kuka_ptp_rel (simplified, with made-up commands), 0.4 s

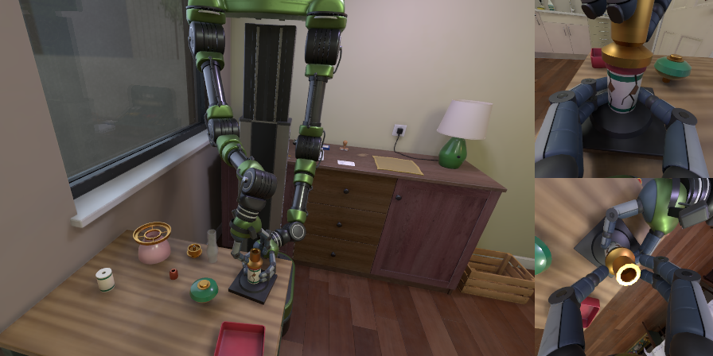R joints -33 30 58 -23 -84 -98, 553 80 886, -19 21 -96, -65 71 28, 42, tips 0 -30 145, 12 29 147, -12 29 147. L joints -6 2 43 120 -54 -47, 547 83 801, 97 -18 -16, -18 -98 -1, 33, tips 0 24 144, 12 -26 146, -12 -25 146. Torso joints 736. Base. Camera 1175 179 1420, -91 -11 -41, -14 99 6

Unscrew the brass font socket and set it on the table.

R: PTP_REL {A1 -0.04, A2 0.58, A3 -1.01, A4 6.21, A5 -16.43, A6 42.29}
R: GRIP(42.9)
L: GRIP(17.7)
